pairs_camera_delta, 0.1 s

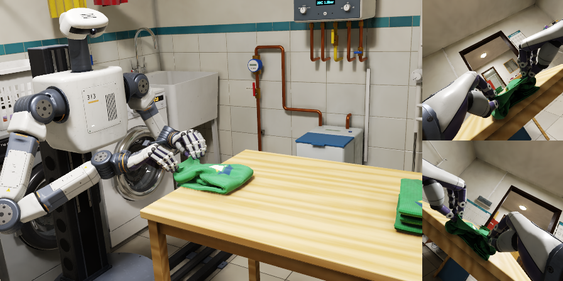R -114 83 1380, 87 49 -1, 46 -82 -34, 0, tips 13 42 124, 22 48 125, 4 51 125, -13 47 122, -27 49 109. L -53 52 1469, 49 68 -54, -23 70 67, 0, tips 16 -35 123, 21 -47 124, 6 -47 126, -13 -47 121, -27 -49 109. Base. Camera 1314, -7 -96 -28

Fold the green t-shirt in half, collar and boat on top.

R: position x=-2 y=+6 z=+3 rotation rx=-0.7 ry=+2.9 rz=-6.2 thumb thumb_x=+7 thumb_y=+37 thumb_z=-21 index index_x=-3 index_y=-20 index_z=-10 middle middle_x=+2 middle_y=-10 middle_z=-5 ring ring_x=+0 ring_y=+0 ring_z=+0 little little_x=+0 little_y=+0 little_z=+0 | L: position x=-1 y=+7 z=+2 rotation rx=-5.9 ry=+0.4 rz=-3.5 thumb thumb_x=+4 thumb_y=-32 thumb_z=-16 index index_x=-2 index_y=+18 index_z=-9 middle middle_x=-1 middle_y=+10 middle_z=-7 ring ring_x=+0 ring_y=+0 ring_z=+0 little little_x=+0 little_y=-1 little_z=+0 | base forward=+0 left=+0 turn_left=+0.0
